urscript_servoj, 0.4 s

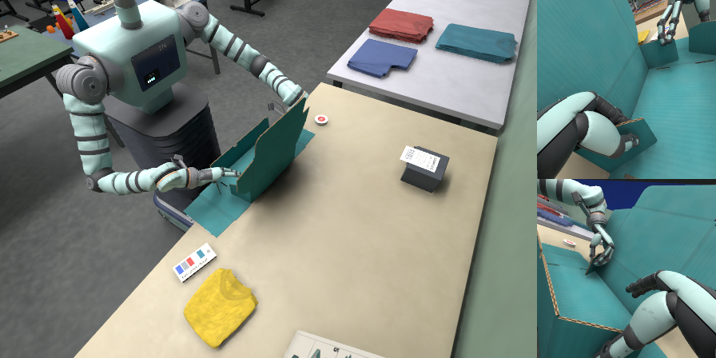R joints 16 30 -7 112 83 -67 9, 474 -144 846, 8 52 -85, 79 49 37, 81, tips 12 -12 103, 18 88 105, 3 90 105. L joints 54 29 -32 74 98 -80 9, 558 66 828, -25 -22 -94, -63 78 -2, 0, tips 12 -34 103, 18 -43 105, 3 -44 103. Torso joints 217. Base. Camera 936 -530 1579, -36 49 -79, 84 55 -4
servoj([0.2823, 0.5235, -0.1207, 1.9552, 1.4562, -1.1658, 0.1598]) # right
rq_move(0) # right
set_thumb([0.012, -0.012, 0.103]) # right
set_index([0.018, 0.088, 0.105]) # right
set_middle([0.003, 0.090, 0.105]) # right
servoj([0.9387, 0.5140, -0.5639, 1.2976, 1.7081, -1.3906, 0.1491]) # left
rq_move(255) # left
set_thumb([0.012, -0.034, 0.103]) # left
set_index([0.018, -0.043, 0.105]) # left
set_middle([0.003, -0.044, 0.103]) # left
set_torso([0.217])
set_base([0.000, 0.000, 0.0000])

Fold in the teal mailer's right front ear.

servoj([0.3502, 0.4312, -0.1965, 1.9564, 1.2966, -1.1630, 0.3292]) # right
set_thumb([0.014, -0.010, 0.104]) # right
set_index([0.018, 0.090, 0.105]) # right
set_middle([0.004, 0.091, 0.106]) # right
servoj([0.9450, 0.4948, -0.5722, 1.2494, 1.7206, -1.3987, 0.1340]) # left
set_thumb([0.017, -0.062, 0.088]) # left
set_index([0.015, -0.022, 0.093]) # left
set_middle([0.004, -0.037, 0.100]) # left
